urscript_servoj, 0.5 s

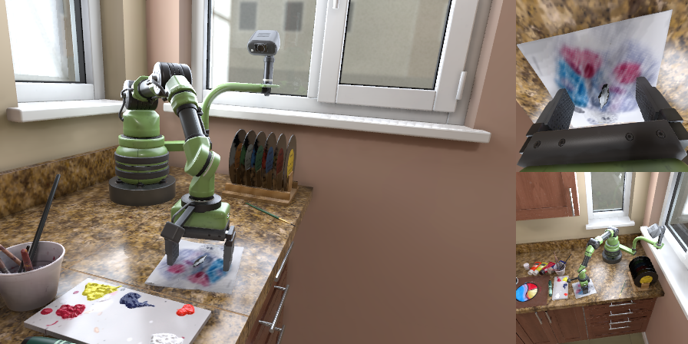R joints -4 74 63 -13 49 25, 409 30 14, 0 0 -100, -55 -84 0, 91. Camera 934 -152 332, -84 47 -26, 47 88 6
servoj([-0.0751, 1.2941, 1.1031, -0.2309, 0.8632, 0.4325])
rq_move(8)

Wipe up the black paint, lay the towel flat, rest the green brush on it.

servoj([-0.0977, 1.2944, 1.1153, -0.2232, 0.8526, 0.4542])
rq_move(48)
